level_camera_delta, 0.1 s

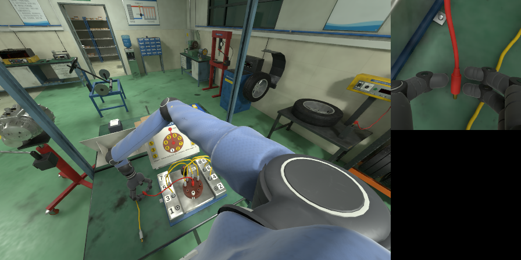R -344 916 408, 31 93 -21, -59 2 -80, 23, tips 0 -23 158, 15 22 160, -15 22 160. Base. Head -40 39. Camera 1733, 0 64 77, 100 0 0

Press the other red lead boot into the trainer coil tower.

R500500500500500500492t500503500i500495500m500495500 B500500500 E500500
